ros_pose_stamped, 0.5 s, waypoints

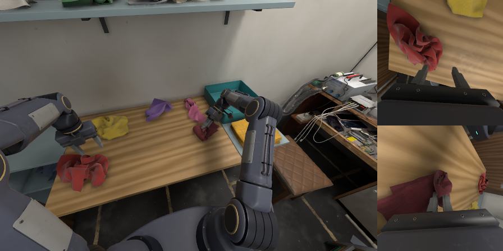R 543 -259 820, -26 68 -69, -25 64 73, 10. L 467 276 940, 0 0 -100, 25 -97 0, 60. Base. Camera 50 -23 1422, 65 -19 -73, -28 -96 0
right_pose: {position: {x: 0.5426, y: -0.2592, z: 0.8199}, orientation: {x: 0.169, y: -0.903, z: -0.388, w: 0.070}}
right_gripper: {position: 0.0104}
left_pose: {position: {x: 0.4670, y: 0.2761, z: 0.9405}, orientation: {x: 0.992, y: 0.124, z: -0.001, w: 0.000}}
left_gripper: {position: 0.0604}
base: {forward: 0.0000, left: 0.0000, turn_left: 0.000}

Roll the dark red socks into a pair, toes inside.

right_pose: {position: {x: 0.5407, y: -0.2540, z: 0.8227}, orientation: {x: 0.165, y: -0.905, z: -0.386, w: 0.071}}
right_gripper: {position: 0.0283}
left_pose: {position: {x: 0.4672, y: 0.2761, z: 0.9404}, orientation: {x: 0.992, y: 0.123, z: -0.001, w: 0.001}}
base: {forward: 0.0001, left: -0.0001, turn_left: 0.000}
